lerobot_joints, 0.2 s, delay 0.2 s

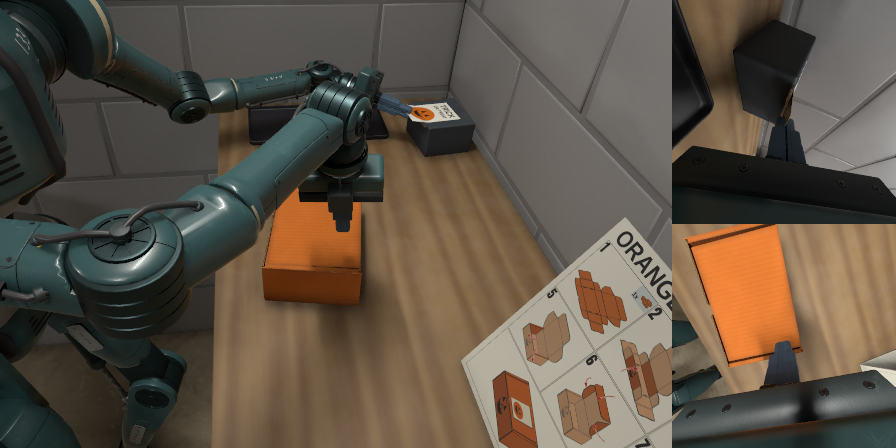R joints 87 0 -86 68 -92 80 -28, 500 105 148, 4 22 -98, 99 10 7, 0. L joints 19 40 20 54 -75 49 -163, 582 574 83, 96 -21 -18, 20 11 97, 0. Torso joints 457. Base. Camera 552 -490 660, -8 75 -65, 99 14 4
{"right_j1.pos": 87.0, "right_j2.pos": 0.1, "right_j3.pos": -85.8, "right_j4.pos": 68.1, "right_j5.pos": -92.0, "right_j6.pos": 80.3, "right_j7.pos": -28.4, "right_grip.pos": 0, "left_j1.pos": 19.2, "left_j2.pos": 40.2, "left_j3.pos": 19.6, "left_j4.pos": 54.1, "left_j5.pos": -75.4, "left_j6.pos": 48.7, "left_j7.pos": -163.1, "left_grip.pos": 0, "t1.pos": 457.4, "forward.pos": 0.0, "left.pos": 0.0, "turn_left.pos": 0.0}

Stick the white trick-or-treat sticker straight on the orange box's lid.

{"right_j1.pos": 86.9, "right_j2.pos": 0.1, "right_j3.pos": -85.9, "right_j4.pos": 68.0, "right_j5.pos": -92.0, "right_j6.pos": 80.2, "right_j7.pos": -28.5, "right_grip.pos": 0, "left_j1.pos": 8.1, "left_j2.pos": 43.4, "left_j3.pos": 22.4, "left_j4.pos": 72.2, "left_j5.pos": -79.9, "left_j6.pos": 45.4, "left_j7.pos": -146.5, "left_grip.pos": 0, "t1.pos": 458.6, "forward.pos": 0.0, "left.pos": 0.0, "turn_left.pos": 0.0}
